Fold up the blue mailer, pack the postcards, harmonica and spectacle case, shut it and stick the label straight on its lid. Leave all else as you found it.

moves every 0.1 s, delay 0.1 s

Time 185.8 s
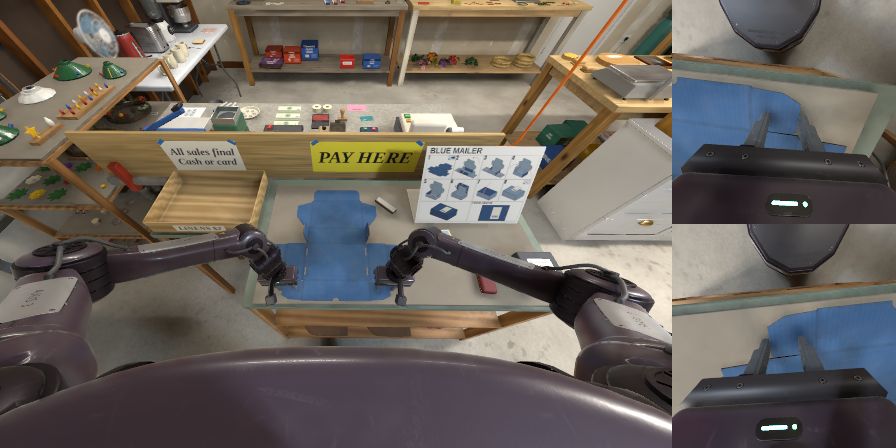C556 R541689313491600500400491500041e605592274 L459689313510600500400510500041e396584281 E500555

R490478499 L510478500
R486476498 L514476500
R482477499 L518476499500500497500
R478478499500500504500 L522478499500500496500
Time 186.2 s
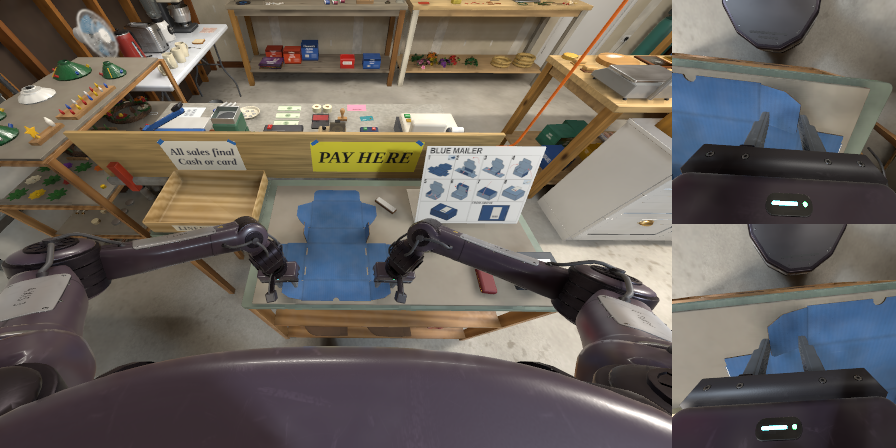C556 R539681314491600501400491501041e605591275 L461681314509600500400509500041e395582282 E500555

R473481499500500507500 L527482499500500493500
R471486499500500509500 L529486499500500491500e503498504
R469493499500499510500 L532492499500500490500
R469500499500500510500 L532499499500500490500
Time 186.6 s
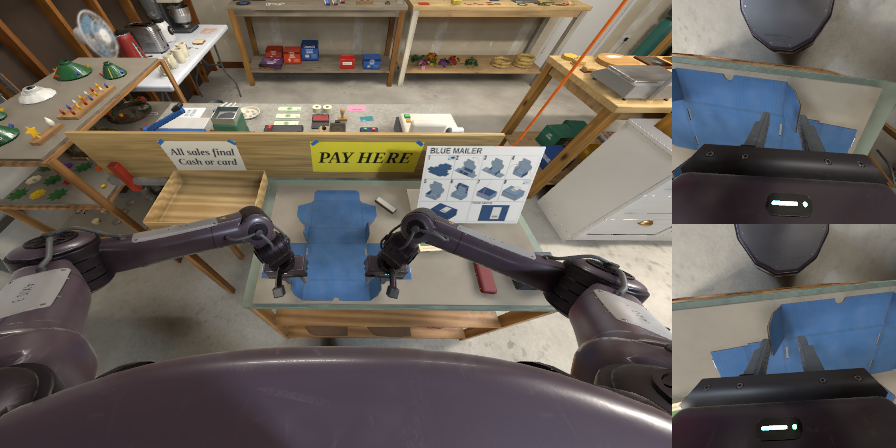C555 R528672314483599501401483500040e603591278 L473672314518598500402518499040e397581285 E500555

R470510499500500510500 L530510499500500490500
R474519499500500510500 L526519499500500490500
R483528499500500509500 L518528499500500491500
R485525500501500509500 L515525500501500491500
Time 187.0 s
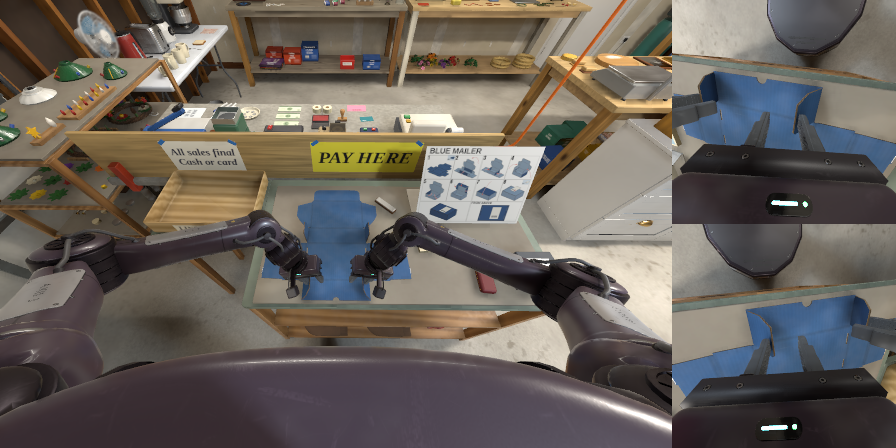C556 R516677314469595500405469500039e600596276 L485677314532595499405532499040e400586284 E500555

R491520498 L509520498501500495500
R495515497500500502500 L505515497
R498508498500500501500 L502508498500500499500
R500500499 L500500499
